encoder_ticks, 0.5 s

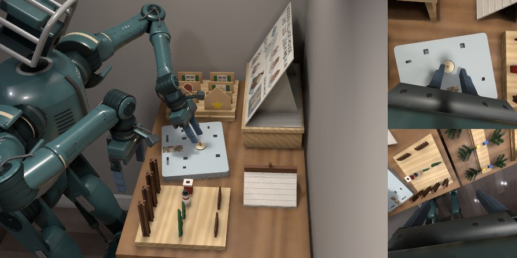R joints 115 48 -93 116 -68 97 -112, 376 -178 295, 0 0 -100, 0 -100 0, 110. L joints 99 71 -123 134 -130 61 -107, 393 269 78, 42 -2 -91, -3 -100 0, 36. Torso joints 389. Base. Camera 902 -1099 1202, -28 75 -60, 95 31 -6
3360,2598,992,3365,1277,3153,779,110,3178,2857,645,3568,564,2739,832,36,389,0,0,2048

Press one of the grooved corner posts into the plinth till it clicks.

3360,2599,992,3365,1277,3153,778,110,3242,2657,773,3585,827,2906,988,36,389,0,0,2048
